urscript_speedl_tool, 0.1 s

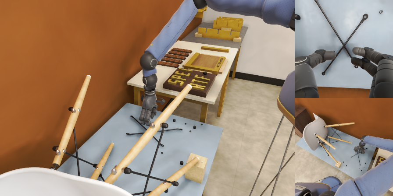R 12 795 1072, 0 100 0, -42 0 -91, 40, tips 0 -32 158, 15 30 160, -15 30 160. Base. Camera 889, 0 51 86, 100 0 0

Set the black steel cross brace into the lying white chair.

speedl(in_tool([-0.005, 0.005, 0.075, 0.00, 0.00, 0.00]), a=5)
rq_move(188)
set_thumb([0.000, 0.000, 0.000])
set_index([0.000, 0.000, 0.000])
set_middle([0.000, 0.000, 0.000])
set_base([0.000, 0.000, 0.00])
